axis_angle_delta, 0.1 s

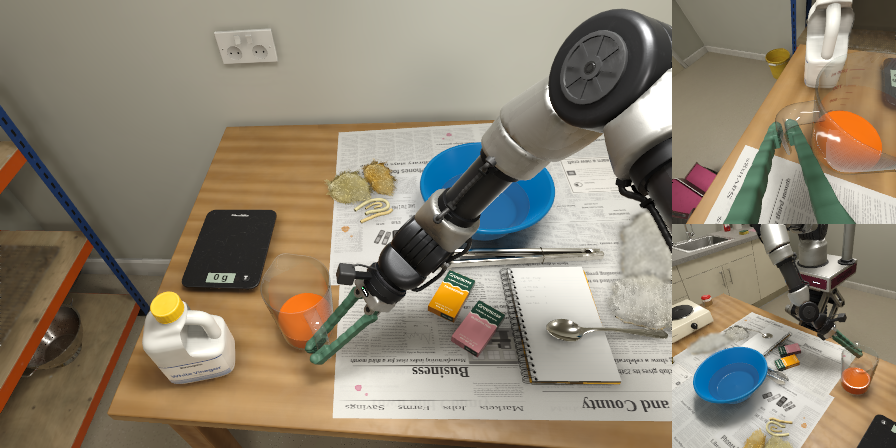R 363 442 76, -35 66 -66, 86 51 6, 4. Camera -2 289 807, 65 16 -74, 11 -99 -11

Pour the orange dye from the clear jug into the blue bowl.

position: 0.0 -0.1 1.8; rotation: -0.42 -0.73 -0.54 0.5; gripper: 0.0
